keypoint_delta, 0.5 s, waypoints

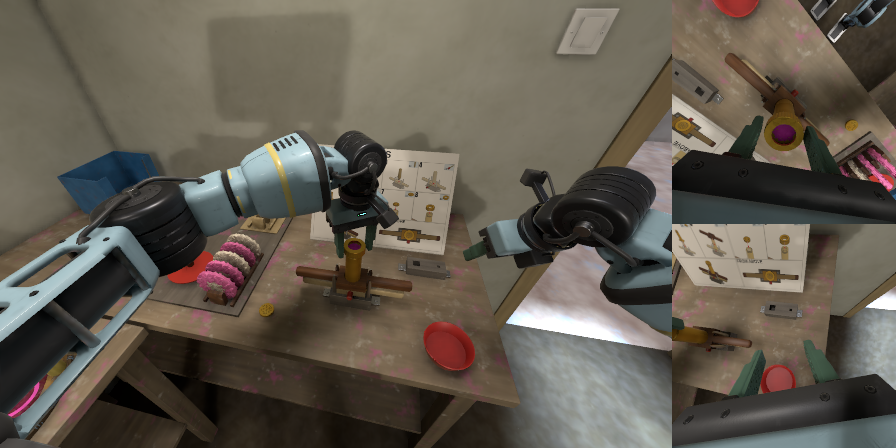R 283 346 346, -8 86 51, 99 0 16, 54. L 40 388 402, 1 100 0, -94 1 -34, 56. Base. Camera 1369, 0 63 78, 100 0 0

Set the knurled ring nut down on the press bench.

R501501499497498501497498503 L500500500520500509479500493 B500500500
